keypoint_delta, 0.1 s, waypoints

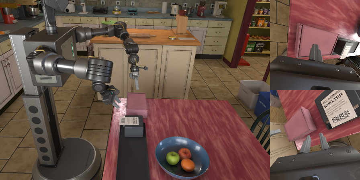R -86 690 1067, 49 82 29, -17 41 -89, 30. L 38 700 1303, 17 89 -41, 1 -42 -91, 0. Base. Camera 832, 1 48 88, 100 -3 0

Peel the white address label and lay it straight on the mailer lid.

R486509453522473512510490526 L504489538502499499502499499 B500500500
